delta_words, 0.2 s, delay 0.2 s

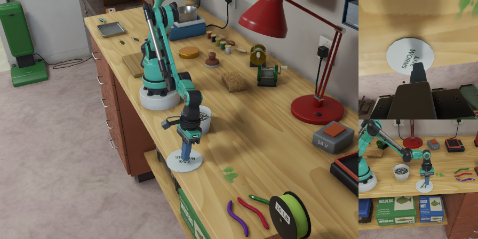R -32 721 910, -17 98 -10, 43 -2 -90, 0. Camera 1632, -4 55 84, 100 7 0

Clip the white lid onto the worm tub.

R right 2 down 1 away 16 tipnear 13 ccw 11 tipright 4
